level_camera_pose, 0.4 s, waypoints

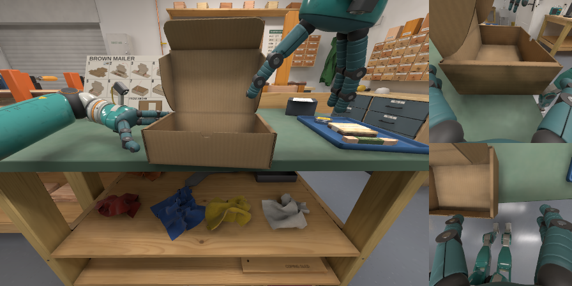R 139 25 252, -12 96 26, 99 13 -1, 126, tips 0 -75 146, 12 74 146, -12 74 147. L -122 117 337, 96 27 -11, -11 1 -99, 126, tips 0 102 125, 12 -103 128, -12 -102 129. Base. Head 0 24. Camera 1012, 0 41 91, 100 0 0
R535506313488596526599513499126t500500500i500500500m500500500 L470529334596527489489501401126t500500500i500500500m500500500 B500500500 E500500

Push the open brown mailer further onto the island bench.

R535506313488596526599512499126 L471530334596526489489501401126t500501499m500499499 E500499
